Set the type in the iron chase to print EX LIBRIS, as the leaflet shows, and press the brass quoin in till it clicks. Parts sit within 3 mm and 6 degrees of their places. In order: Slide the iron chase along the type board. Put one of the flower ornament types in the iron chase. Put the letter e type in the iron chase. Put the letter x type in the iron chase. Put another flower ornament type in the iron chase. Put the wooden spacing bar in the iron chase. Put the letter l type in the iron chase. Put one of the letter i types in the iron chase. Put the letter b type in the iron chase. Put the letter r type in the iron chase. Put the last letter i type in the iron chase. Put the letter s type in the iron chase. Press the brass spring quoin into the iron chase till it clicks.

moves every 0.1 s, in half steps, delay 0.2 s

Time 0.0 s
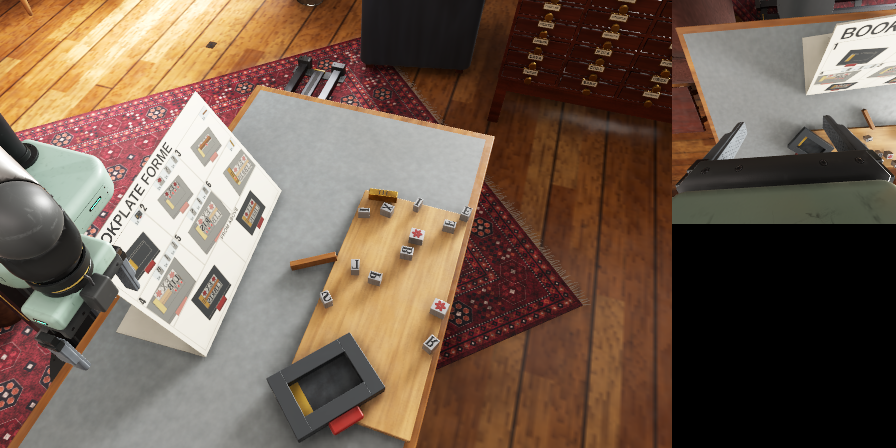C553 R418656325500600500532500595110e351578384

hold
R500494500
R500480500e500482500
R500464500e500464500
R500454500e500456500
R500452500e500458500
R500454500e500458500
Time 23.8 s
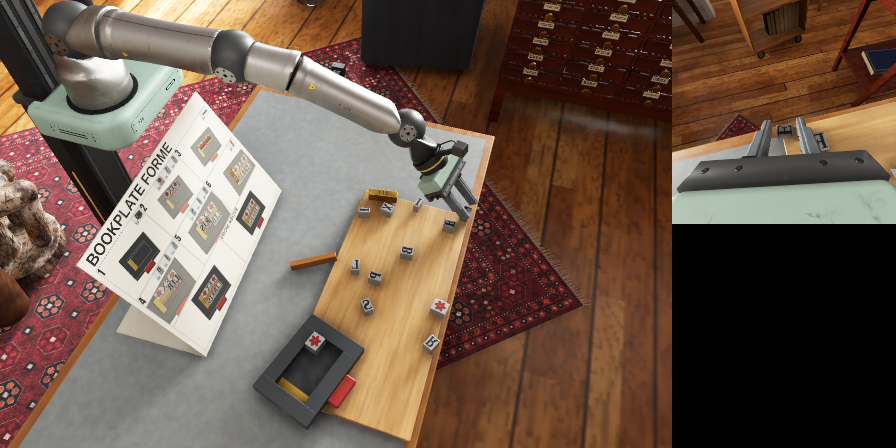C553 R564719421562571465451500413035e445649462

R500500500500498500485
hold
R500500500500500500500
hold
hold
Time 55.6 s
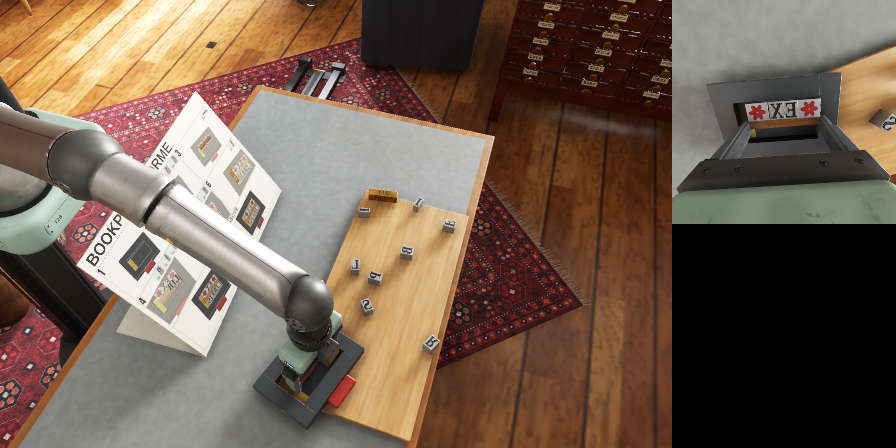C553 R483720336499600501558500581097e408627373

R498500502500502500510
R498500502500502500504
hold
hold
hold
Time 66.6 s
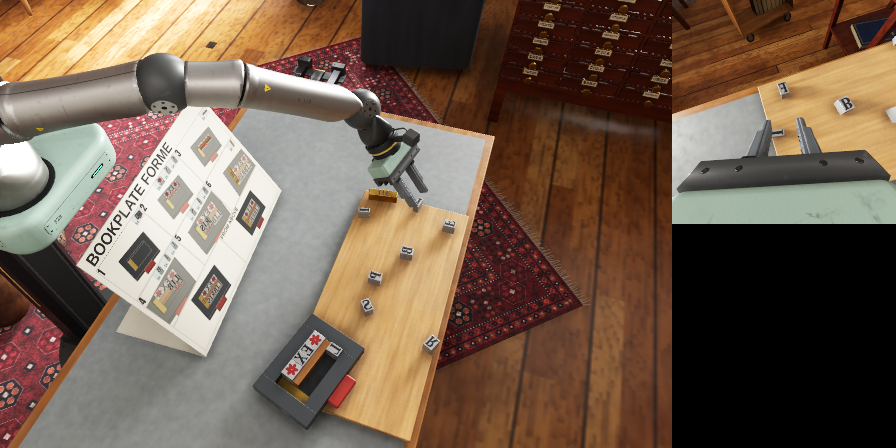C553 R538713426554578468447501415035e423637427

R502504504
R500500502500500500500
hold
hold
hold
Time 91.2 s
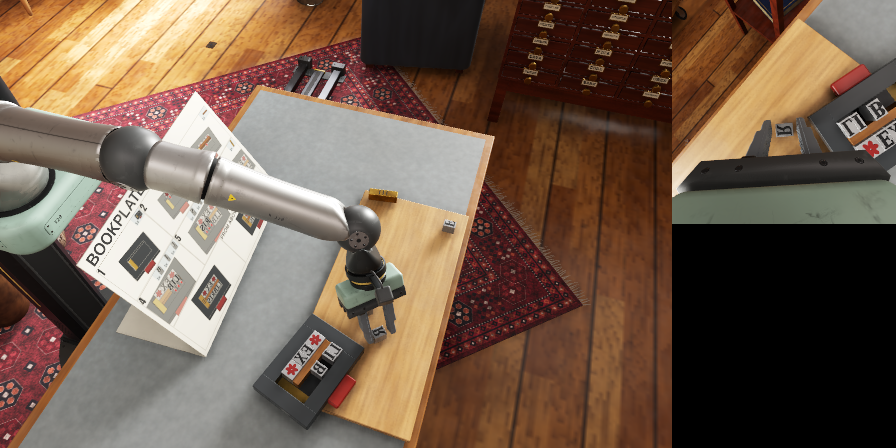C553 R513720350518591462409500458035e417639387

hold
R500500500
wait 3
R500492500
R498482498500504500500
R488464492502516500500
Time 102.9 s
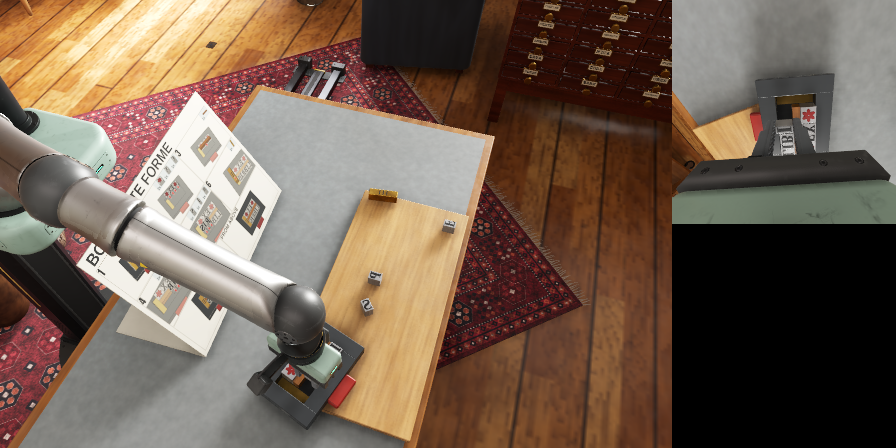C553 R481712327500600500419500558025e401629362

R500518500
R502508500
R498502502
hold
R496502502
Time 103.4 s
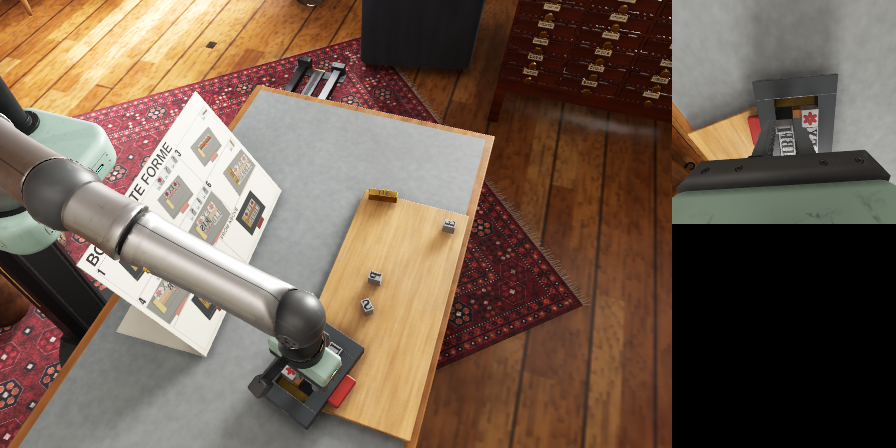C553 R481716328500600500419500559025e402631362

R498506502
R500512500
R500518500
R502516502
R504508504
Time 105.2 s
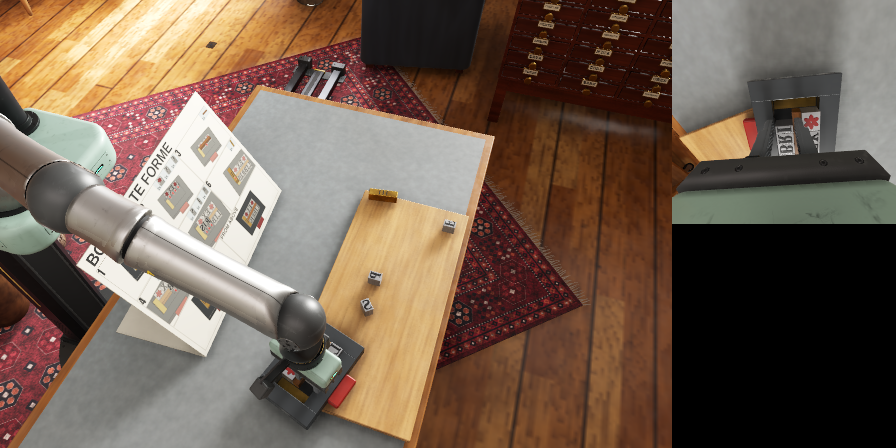C553 R481718328500600500419500559029e402632362

R533476551502522498506
R550482573502532496500
R558490585502538496500
R562496592504544494500
R562500590504544494500
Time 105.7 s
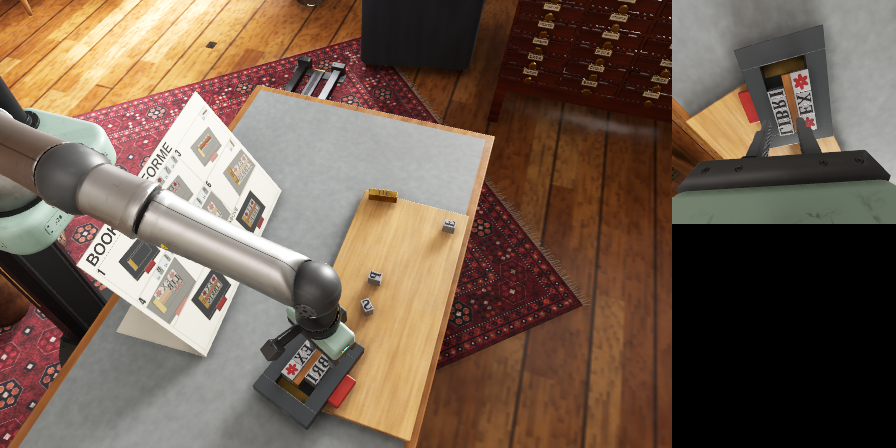C553 R491712343503600501434501576035e407629370

R556502583504540496500
R550506577504534496500
R537514553504522496500
R521520531502512498500
R508514512
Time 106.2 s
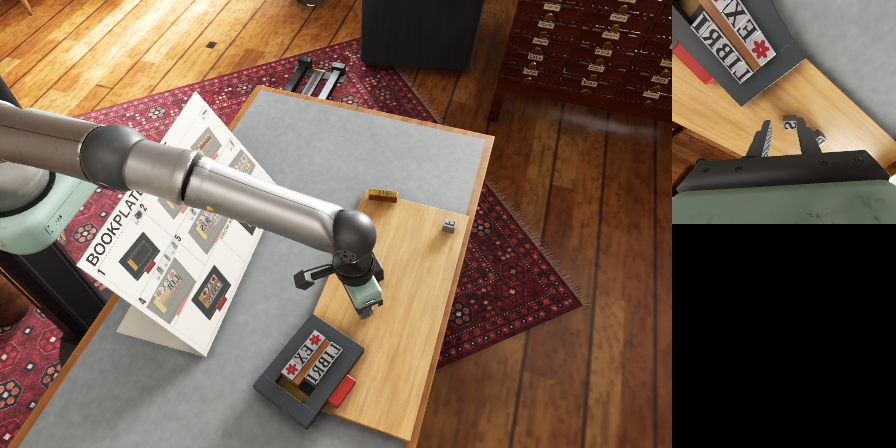C553 R505714364508600503464500593035e415635383

hold
hold
R500500498
hold
hold
R500510498
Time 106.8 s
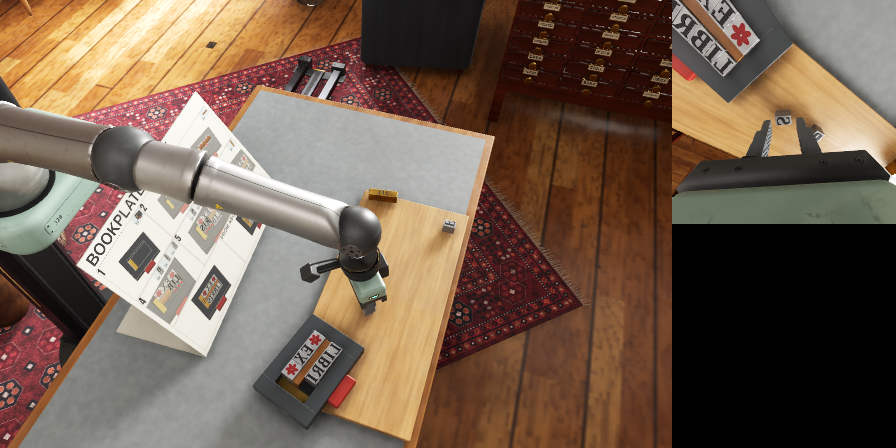C553 R506715365508600503465500594035e416637384

R500522498
R500524498
R500518500
R500510500
R500506500
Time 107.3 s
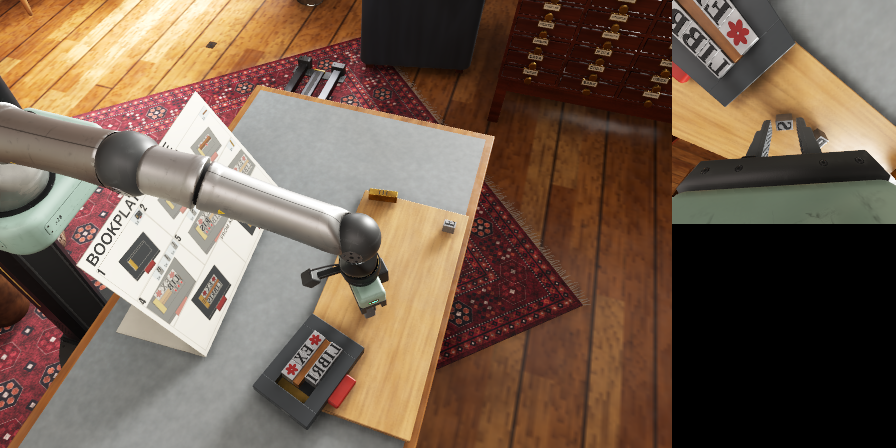C553 R506720365508600503465500594035e416640384

hold
hold
R500500500500500500486
hold
hold
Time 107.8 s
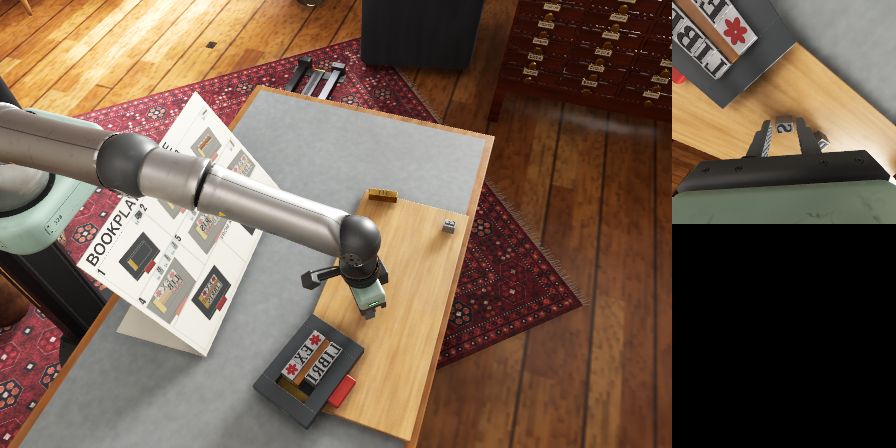C553 R506721365508600503465500594025e416640384

hold
R500500500500500500495
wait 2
R500492500
R498482498
R492466490500494500500
R485454476500486500500e483466474
R467456449500476500500
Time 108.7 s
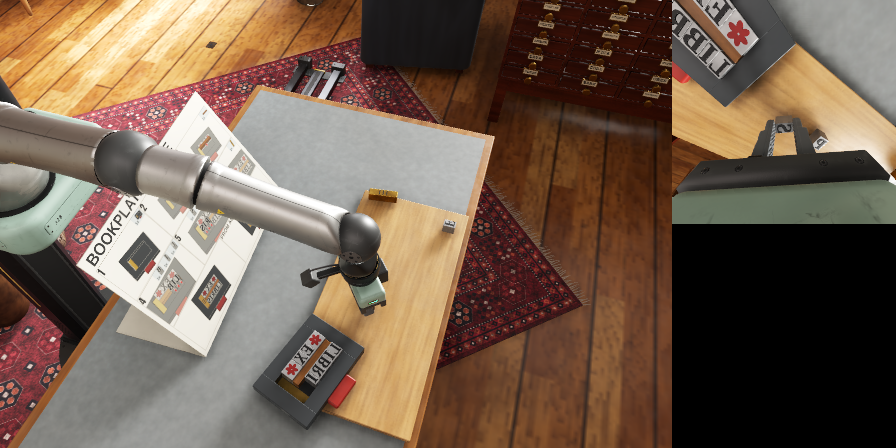C553 R505715364508600503462500593025e416637383

R452466427500470500500
R444480419502466500500
R444490417502464500500
R444496415500464500500
R444496415500464500500
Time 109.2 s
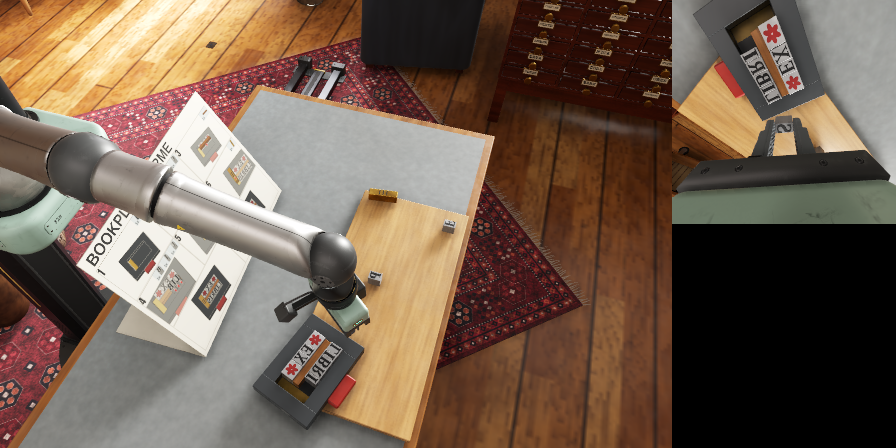C553 R493709345507600506439500579025e406628369

R446500421500468500500
R454506431500476500500
R469512453500484500500
R483516474500490500500
R492514490
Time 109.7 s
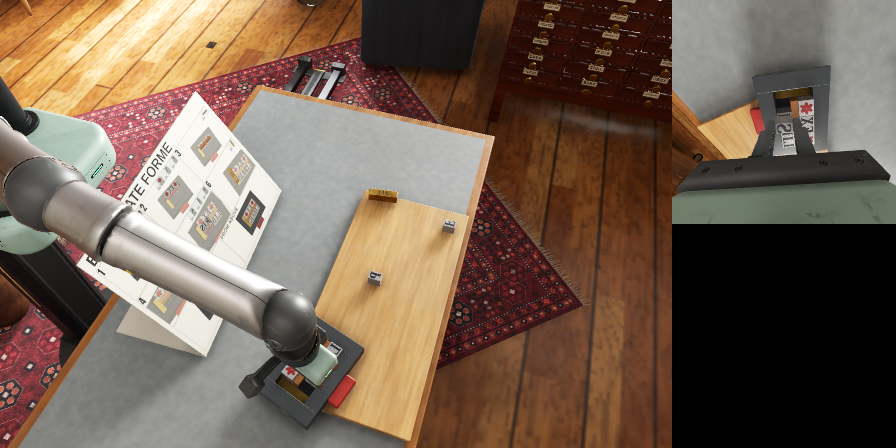C553 R480710326506600507420500560025e398628359

hold
hold
hold
hold
R500510500
R502518500498500500500
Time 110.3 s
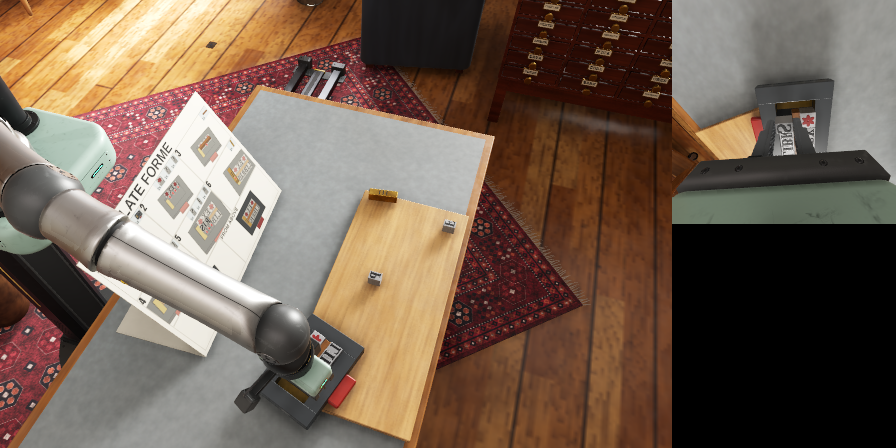C553 R479712325505600507419500559025e397629358

R502516502
R500508502
R498504500
R496502502
R498502502
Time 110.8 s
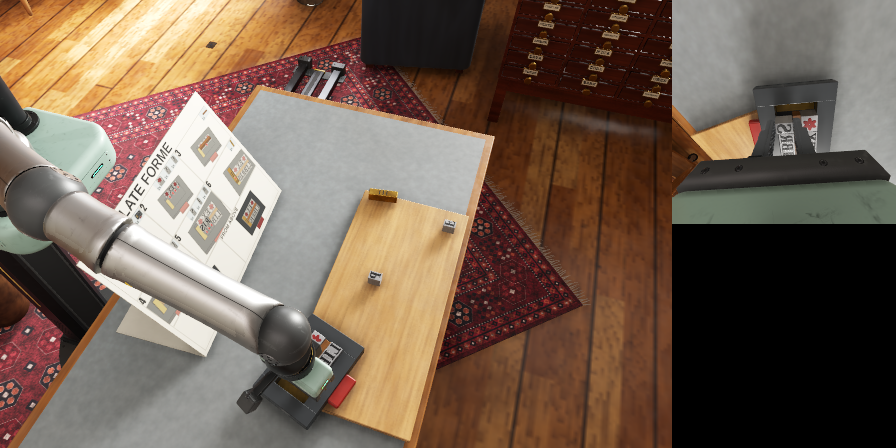C553 R479715325505600506419500559025e398631358

R500504500
R500512500
R500518500
R502516502
R504508504
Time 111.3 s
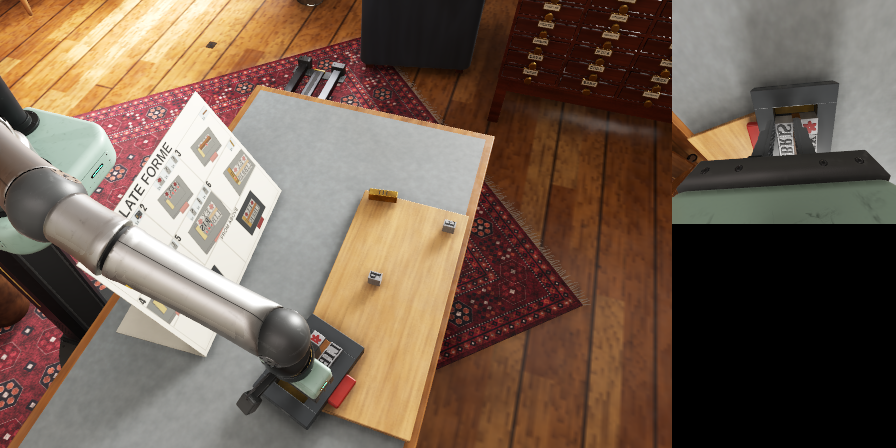C553 R479718325505600506419500559025e398632358

hold
hold
hold
R500500500500500500510
R500500500500500500503
hold
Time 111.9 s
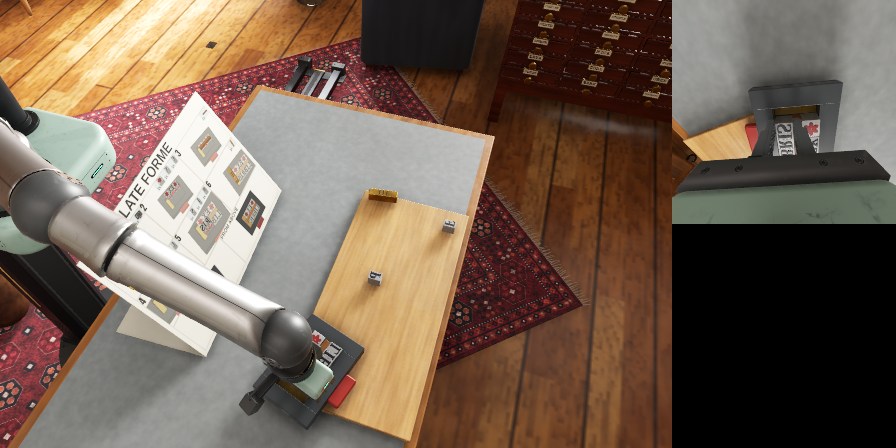C553 R480719326505600506419501559035e398632358

hold
hold
hold
hold
hold
hold
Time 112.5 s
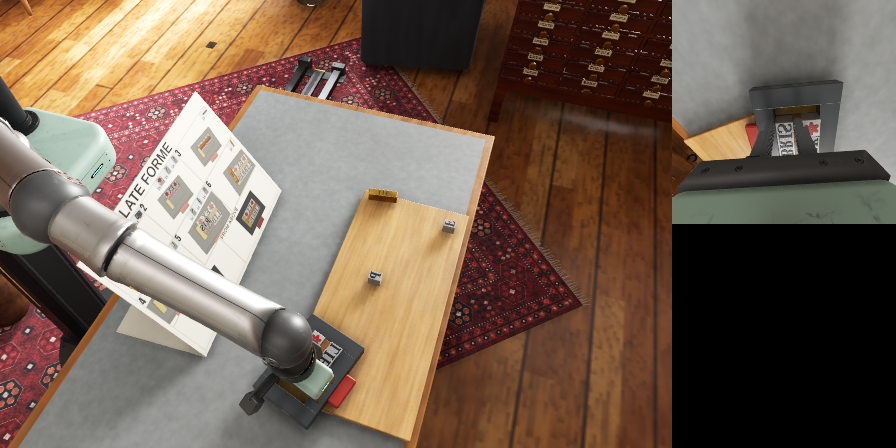C553 R480719326505600506419500559028e398632358

R500486498
R502474504
R509470528500496500500
R519476556500492502540
R528486581498488502540
R534494597498486500529
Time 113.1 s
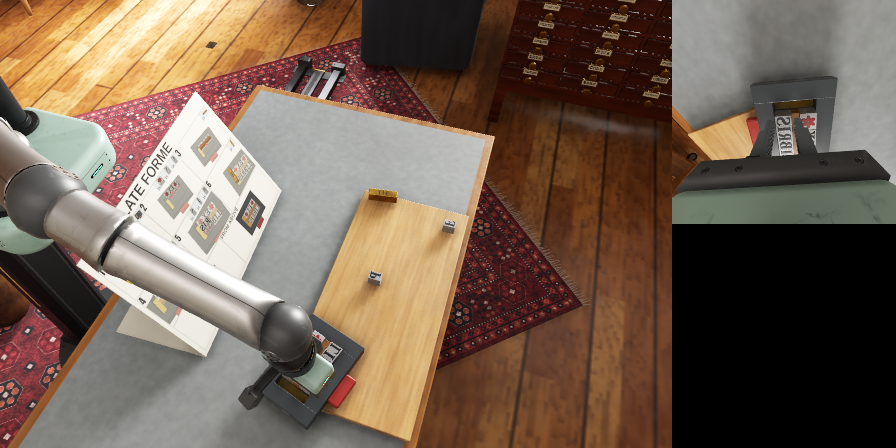C553 R482713332505600506418500557045e399628360

R536496601496486500500e525484537
R536498601496484502500
R538500603498482502500
R538502603498482500500
R536502603498482500500
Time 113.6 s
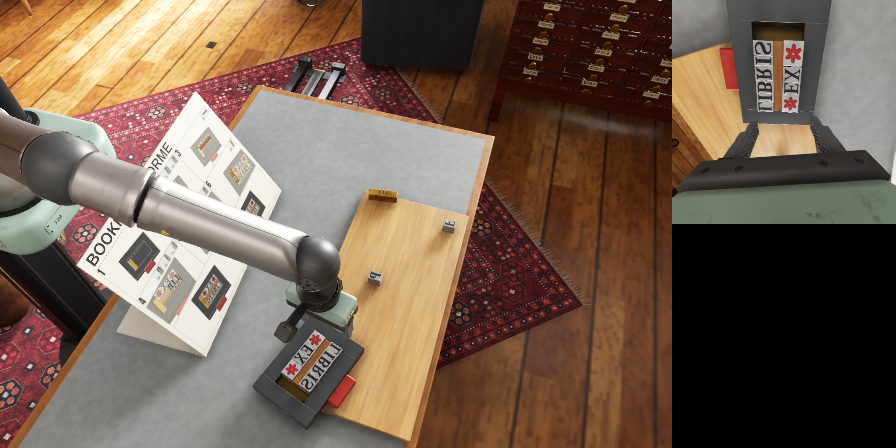C553 R490712356503600504411501545074e406624372

R536500603498482502500
R536500603496482502500
R536500603496482502500
R536500601498484500500
R536504601498484500500
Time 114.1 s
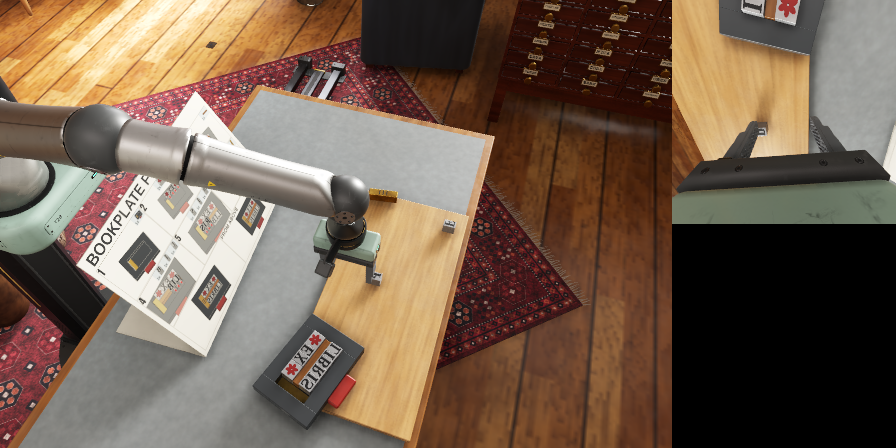C553 R500713384501600502404501529074e415626388

R534504595498486502500
R530508585498488502500
R522514563500492500500
R513514538500496500500
R508510516
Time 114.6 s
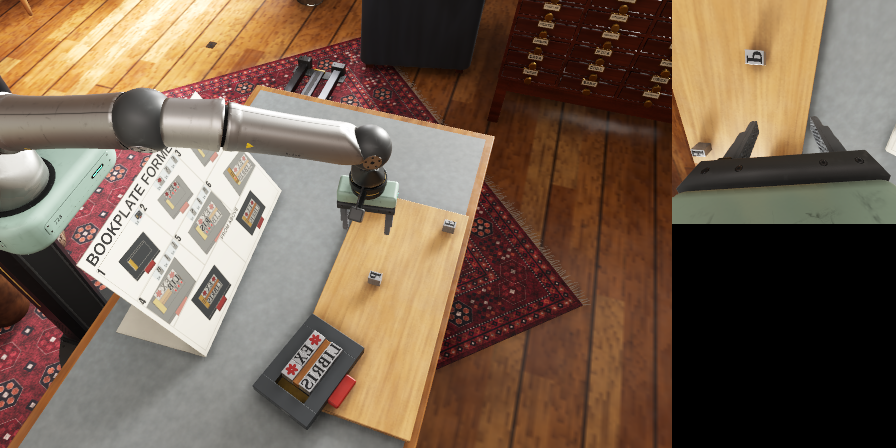C553 R510714410500600500401500516074e422636405

hold
R500500500
hold
B500502500
B501510500
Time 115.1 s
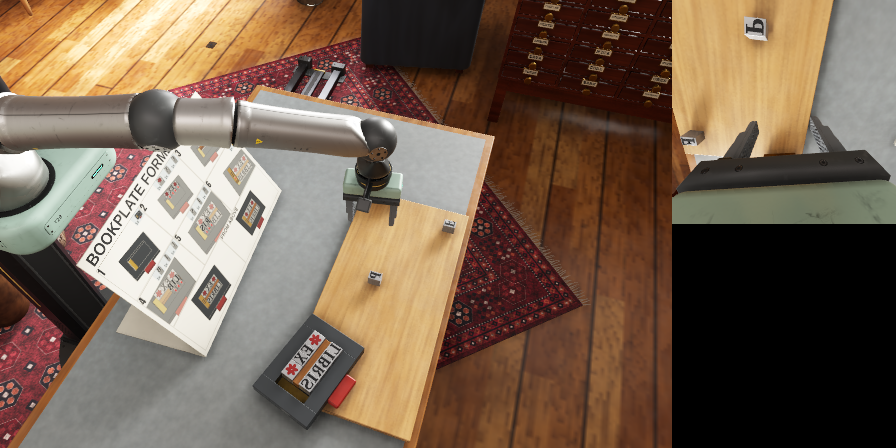C553 R511716413500600500401500515074e423639407

B501524500
B500538500
B501545500
B501543500
B500531500
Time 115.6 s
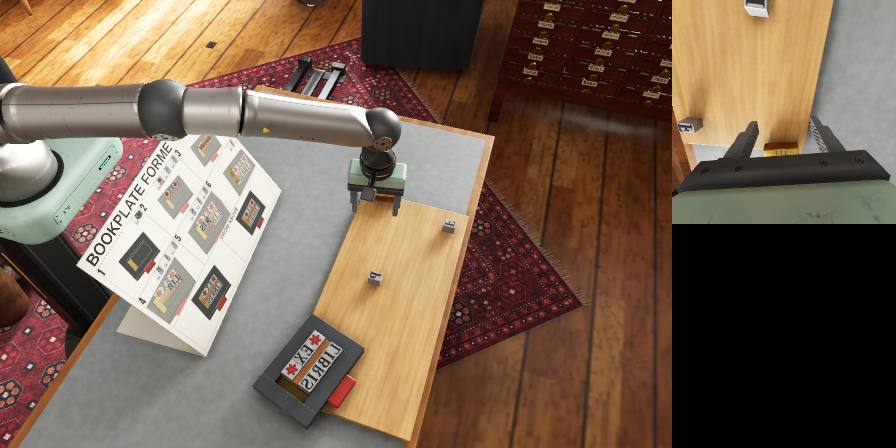C553 R516716427500600500401500515074e428638421

B500514500
hold
hold
hold
hold
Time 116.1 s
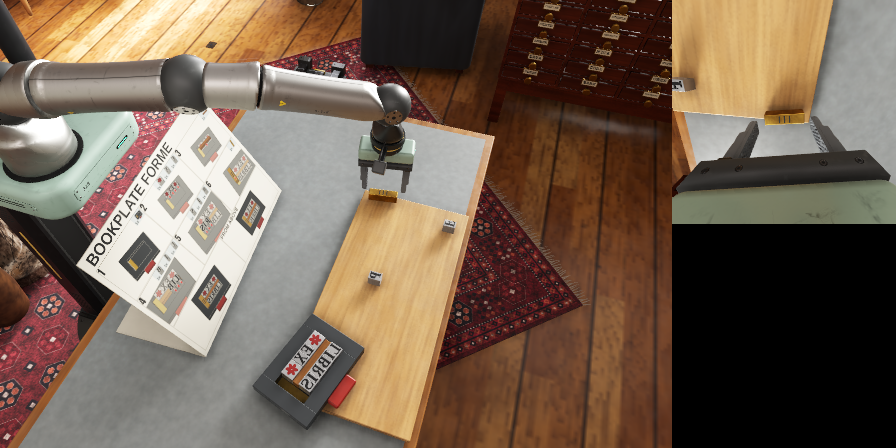C553 R518716435500600500401500515074e430638428

hold
R500510502500504500500
R500522502500506500500
R500524502
R500518500
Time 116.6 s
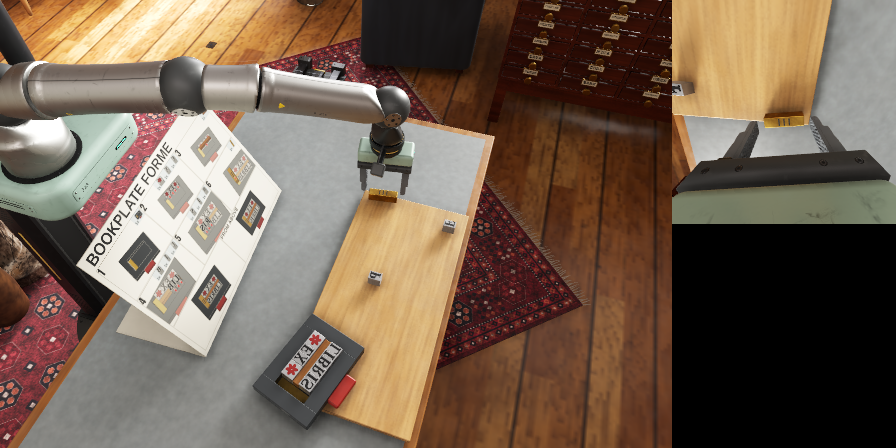C553 R518718435500600500402500518074e430640429

R500512500
R500506500
hold
R500500500500500500480
hold
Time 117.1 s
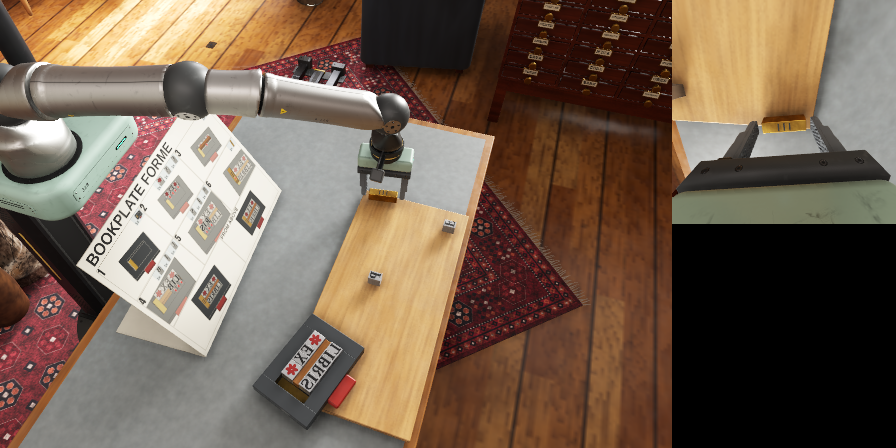C553 R518721435500600500402500518074e431641429

hold
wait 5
R498500498
hold
hold
hold
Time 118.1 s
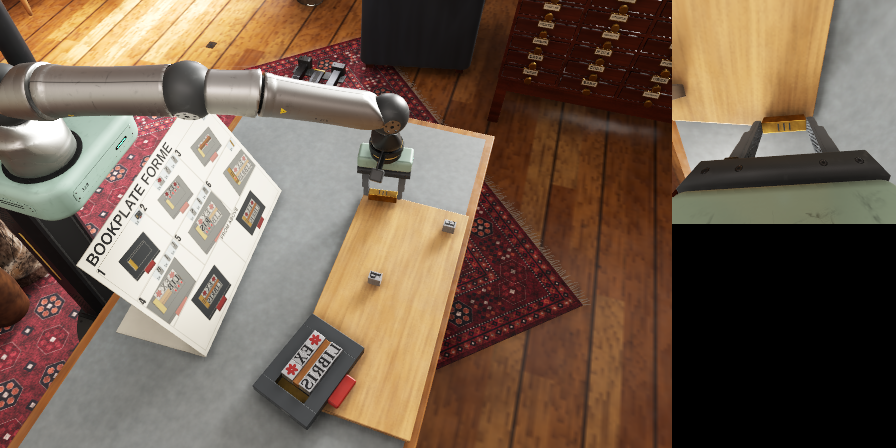C553 R518721435500600500402500518064e430641429

R500492500
R500482498
R496466486500502500500
R489454472500506500500
R477456443500508500500
R466468417500508500500
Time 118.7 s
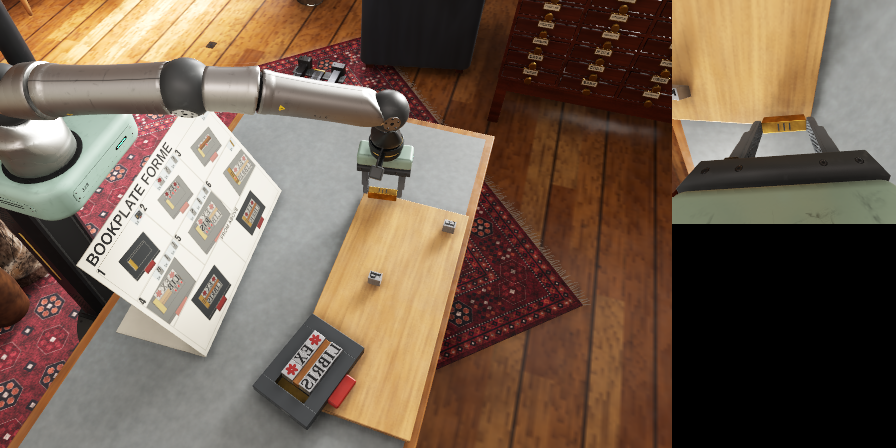C553 R518716433500600500402500519064e429635426

R460482405502510500500
R460492403502510500500
R460496403500510500500
R460496403500512500500
R458496403500512502500
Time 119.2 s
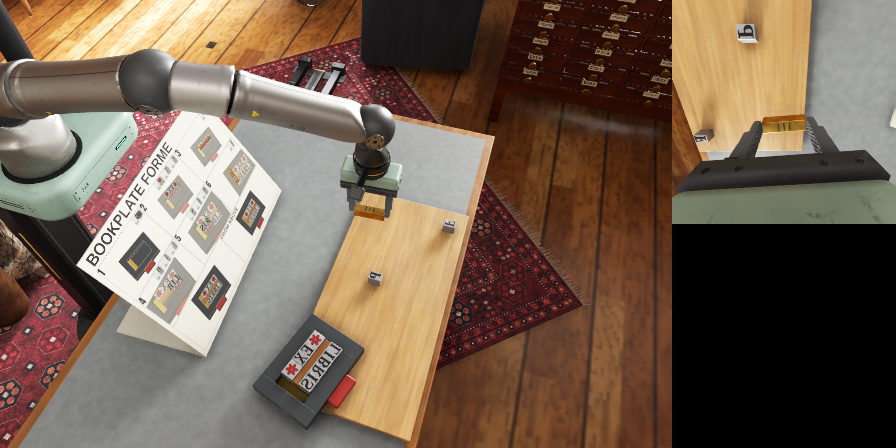C553 R508710409500600500404500528064e421622409

R460498401500512502500
R460498403500512500500
R460496403500512500500e467494447
R460496403500512500500
R460500401500512500500
